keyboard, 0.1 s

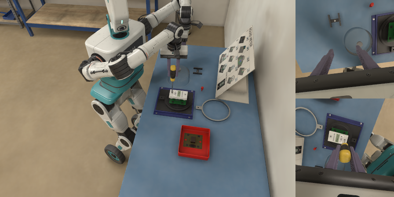R 95 823 905, 0 100 0, -99 0 10, 29. L 176 876 1161, 0 100 0, -21 0 -98, 73. Base. Camera 1057, -4 75 67, 100 5 0

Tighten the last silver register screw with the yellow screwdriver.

R> r3 x29
